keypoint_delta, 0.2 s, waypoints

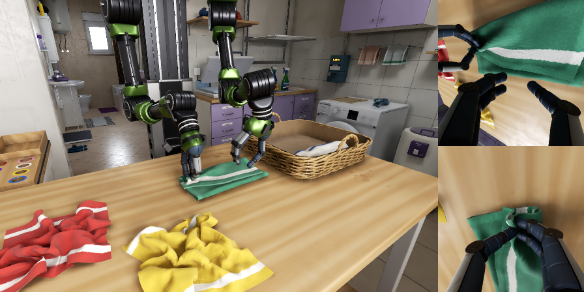R -79 348 621, 1 100 -2, -50 2 87, 0, tips 0 2 140, 12 16 148, -12 16 148. L 73 298 645, -44 88 -18, 82 48 33, 34, tips 0 37 146, 12 -15 147, -12 -14 147. Base. Camera 1263, 0 36 93, 100 0 0

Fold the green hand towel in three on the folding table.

R500507500t500507496i500495499m500496499 L500500500504502501497498498t500500500i500500500m500500500 B500500500
